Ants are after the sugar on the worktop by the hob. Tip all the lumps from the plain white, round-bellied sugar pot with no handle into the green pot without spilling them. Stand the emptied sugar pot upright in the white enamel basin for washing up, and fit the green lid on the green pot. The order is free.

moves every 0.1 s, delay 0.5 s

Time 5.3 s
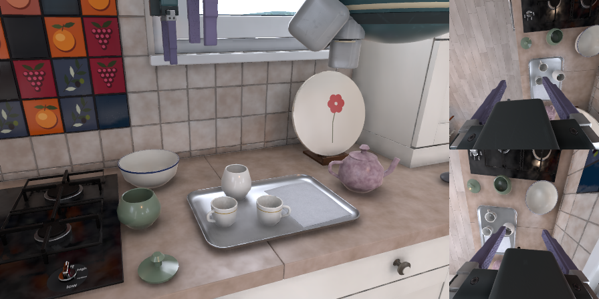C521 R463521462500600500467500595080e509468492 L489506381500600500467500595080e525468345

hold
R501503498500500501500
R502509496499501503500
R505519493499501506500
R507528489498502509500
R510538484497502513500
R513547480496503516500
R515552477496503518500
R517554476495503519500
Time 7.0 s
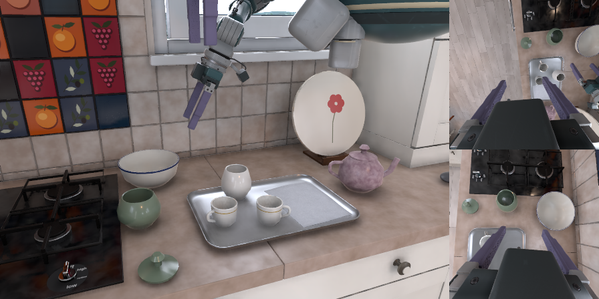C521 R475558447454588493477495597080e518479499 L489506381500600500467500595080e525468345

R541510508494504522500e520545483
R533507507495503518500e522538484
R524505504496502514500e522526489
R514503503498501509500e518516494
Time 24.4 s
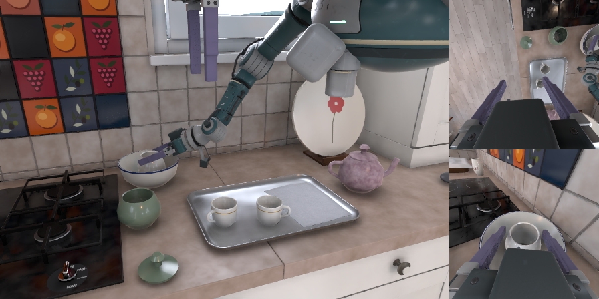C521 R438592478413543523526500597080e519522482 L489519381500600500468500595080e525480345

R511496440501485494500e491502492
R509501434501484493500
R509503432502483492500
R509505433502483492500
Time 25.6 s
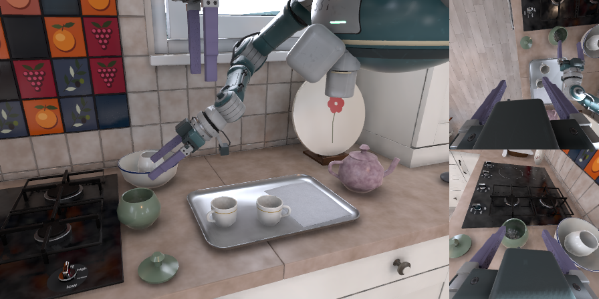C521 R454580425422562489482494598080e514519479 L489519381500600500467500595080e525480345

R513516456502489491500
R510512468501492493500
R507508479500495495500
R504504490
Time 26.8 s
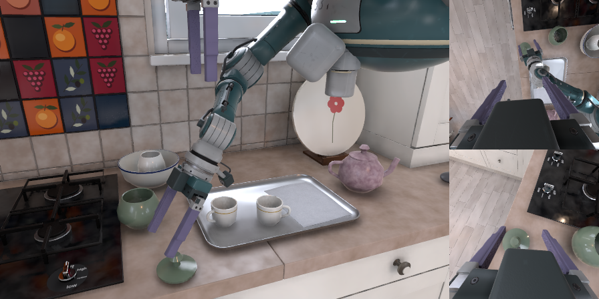C521 R466596379453583470447501584080e508523446 L489519381500600500468500595080e525480345

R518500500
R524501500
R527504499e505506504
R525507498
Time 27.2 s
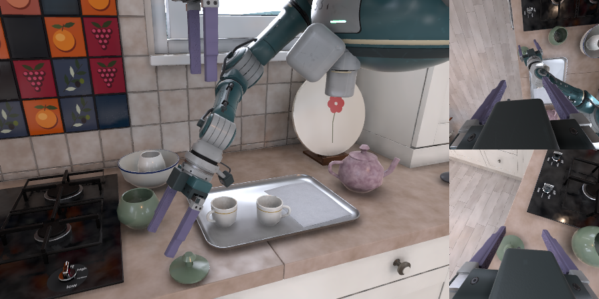C521 R466596379453583470447501585080e508523446 L489519381500600500467500595080e525480345

R517513498
R508519497
R501521497
R498518497
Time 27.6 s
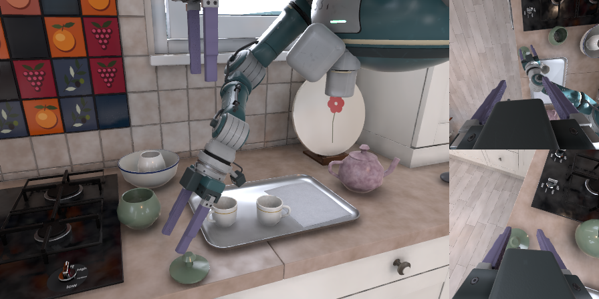C521 R473596379453583470447500584052e509525447 L489519381500600500467500595080e525480345

R497512498
R498507499
hold
hold
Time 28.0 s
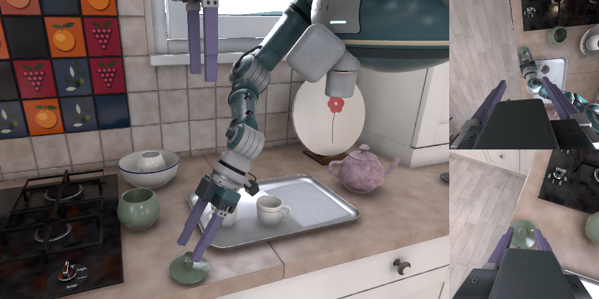C521 R479602378453583471447500585046e512528446 L489519381500600500467500595080e525480345

hold
hold
R500500500500500500460
R500500500500500500460
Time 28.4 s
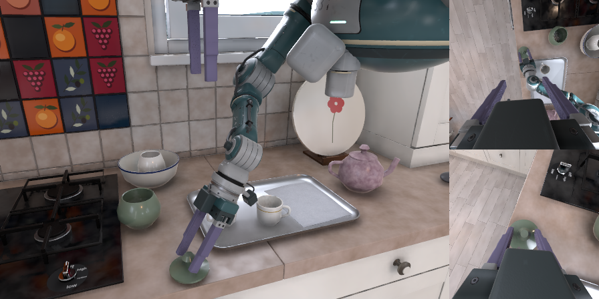C521 R478607377453583470447500585046e515529443 L489519381500600500468500595080e525480345

R500500500500500500460
R500500500500500500460
R500500500500500500466
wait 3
R500499500
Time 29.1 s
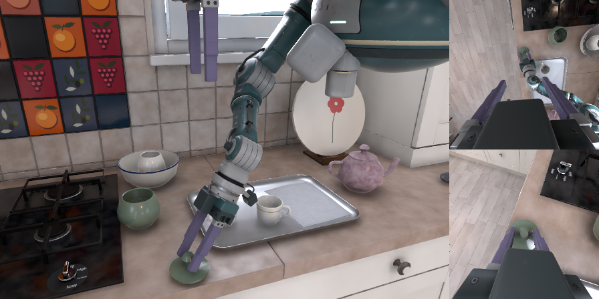C521 R478607377453583470447500585034e515529443 L489519381500600500467500595080e525480345

R500496500
R500489500
R499480500
R497472503
R493466508e484486517
R486465517500501500500
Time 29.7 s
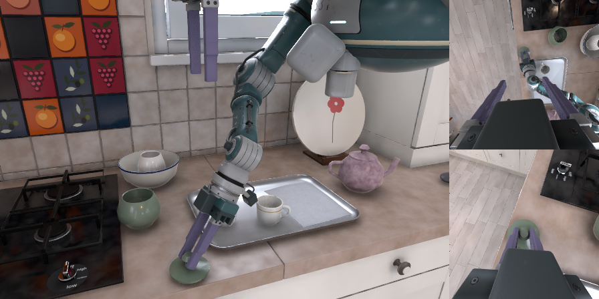C521 R479607377453583470447500584023e515529443 L489519381500600500467500595080e525480345

R478470526500502500500
R471477535500503500500
R465482541500503500500
R463485544500503500500
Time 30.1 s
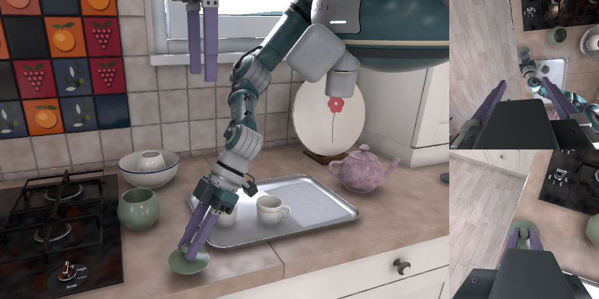C521 R478600378453583470447500585023e512527446 L489519381500600500468500595080e525480345

R464489544500503500500e494480530
R465493542500503500500
R467498539500503500500
R471501535500503501500
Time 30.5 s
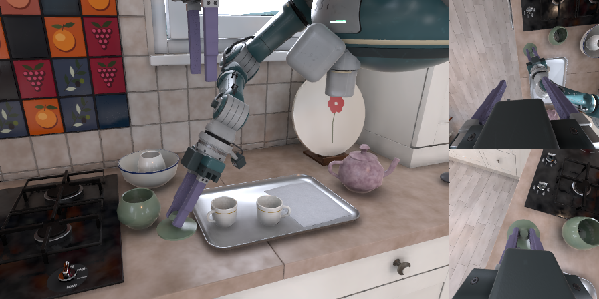C521 R471588387453583471448500586023e506521457 L489519381500600500467500595080e525480345

R474503532
R480503525500502500500
R486502518
R492501510
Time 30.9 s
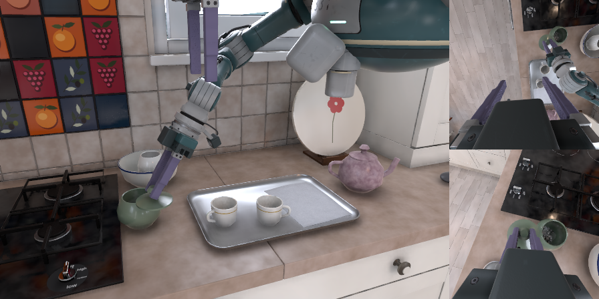C521 R456583405452583473452500588023e504513469 L489519381500600500467500595080e525480345

hold
hold
hold
R500502500
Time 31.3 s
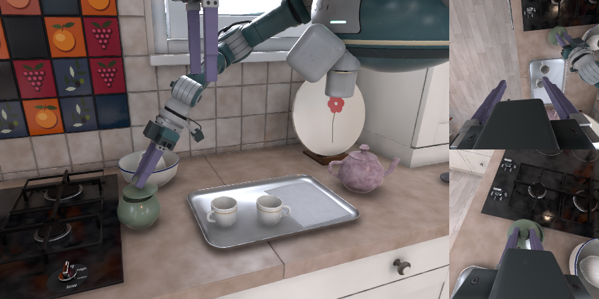C521 R446584417451583474455500589023e504510474 L489519381500600500467500595080e525480345

R500505500500500501500
R500508501
R500509501
R500509500
R500509500
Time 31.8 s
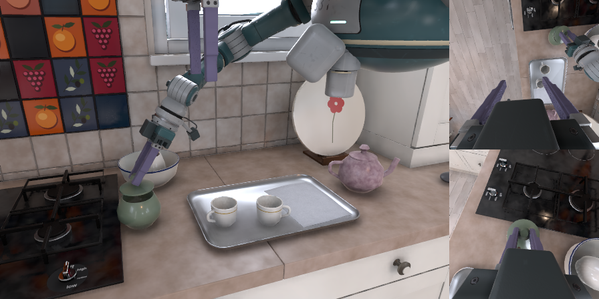C521 R444584420451583475455500589023e504510474 L489519381500600500468500595080e525480345

R500507500
R500504501
R500502500
hold
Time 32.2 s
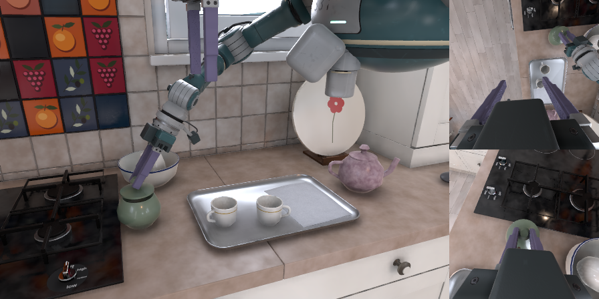C521 R444587420450583475455500589023e505511474 L489519381500600500468500595080e525480345

hold
R500500500
hold
hold
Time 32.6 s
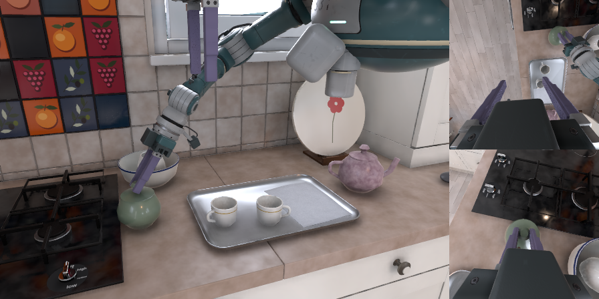C521 R444589420450583475455500589023e505513472 L489519381500600500468500595080e525480345

hold
R500500500500500500540
R500500500500500500540
R500500500500500500540
R500500500500500500540
R500500500500500500540
R500500500500500500540
R500500500500500500540
R500500500500500500532
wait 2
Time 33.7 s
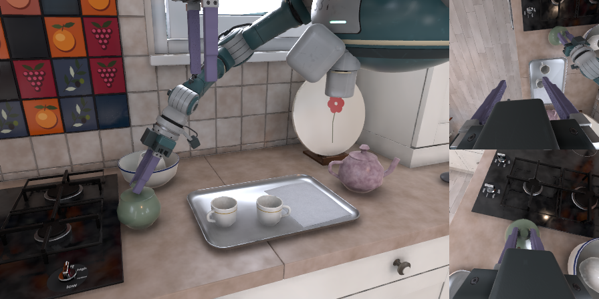C521 R444589420450583475455500589030e505513472 L489519381500600500467500595080e525480345

hold
hold
hold
R501497500
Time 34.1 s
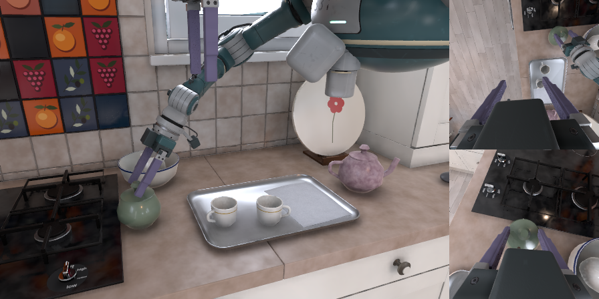C521 R444589420450583475455500589066e505513472 L489519381500600500467500595080e525480345

R502493501
R505481503
R508469505
R511458505
R511454505
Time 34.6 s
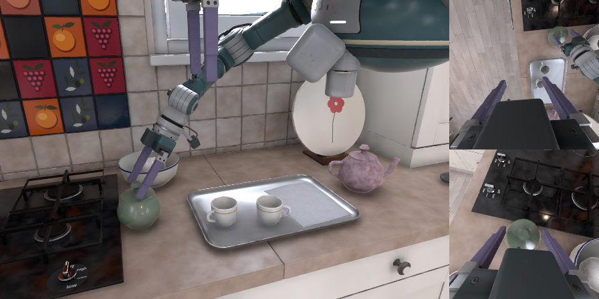C521 R444589420450583475455500589080e505513472 L489519381500600500467500595080e525480345

R510460505
R507472504
R504485502
hold
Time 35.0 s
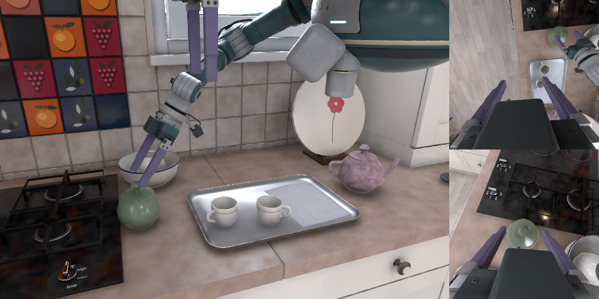C521 R446580421450583475455500589080e505509477 L489519381500600500467500595080e525480345

hold
hold
hold
hold
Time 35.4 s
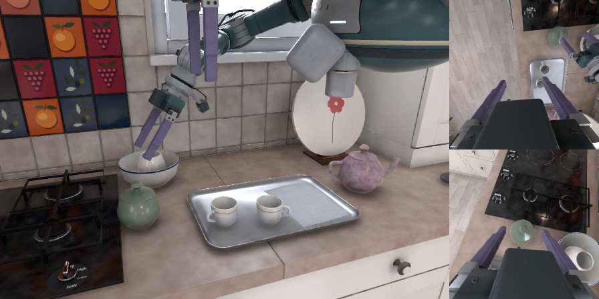C521 R450566423450583475455500589080e507503484 L489519381500600500467500595080e525480345

hold
hold
hold
hold
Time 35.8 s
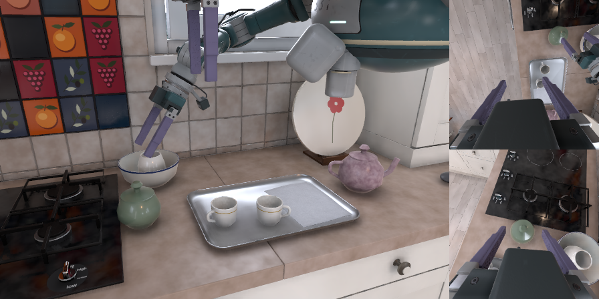C521 R450566423450583475455500589080e507502485 L489519381500600500467500595080e525480345

hold
hold
hold
hold
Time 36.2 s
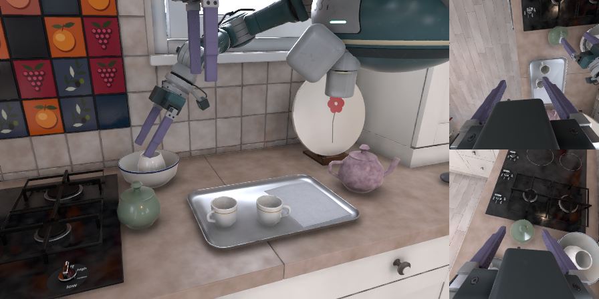C521 R450566423450583475455500589080e507502485 L489519381500600500468500595080e525480345

done
